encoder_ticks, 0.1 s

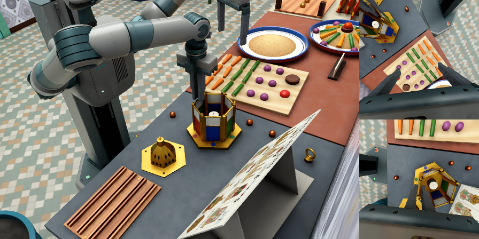R joints 127 6 -107 91 -53 79 -19, 532 67 138, 0 0 -100, 100 8 0, 14. L joints 151 51 -124 105 -52 98 -64, 482 340 241, 0 0 -100, -94 34 0, 128. Torso joints 486. Base. Camera 1076 -572 794, -53 52 -67, 75 66 -8
3492,2114,826,3083,1446,2945,1831,14,3766,2627,632,3246,1452,3159,1315,128,486,0,0,2048

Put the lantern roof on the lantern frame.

3524,2139,852,3054,1474,3007,1801,42,3766,2627,632,3246,1452,3159,1315,128,486,0,0,2048
